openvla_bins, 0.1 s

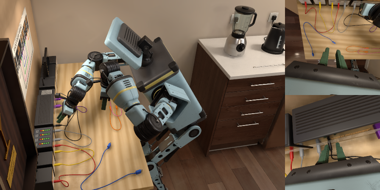R -482 140 1640, -60 70 38, -19 -59 78, 23. L -187 51 1373, -20 79 58, -2 -59 81, 23. Base. Camera 1184, 5 -80 -59

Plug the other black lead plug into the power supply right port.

127 114 136 127 138 133 59 128 128 128 128 128 128 52 128 128 128
